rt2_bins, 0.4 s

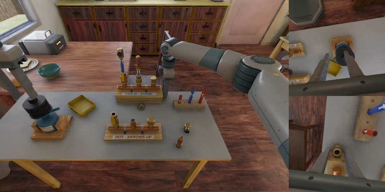R 752 -118 53, 0 0 -100, -100 0 0, 44. L 497 410 258, 0 0 -100, 0 100 0, 45. Base. Head 0 43. Camera 139 2 589, 73 0 -69, 0 -100 0

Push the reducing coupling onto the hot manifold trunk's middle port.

0 127 128 127 128 128 128 167 128 128 128 128 128 128 165 128 128 128 128 128
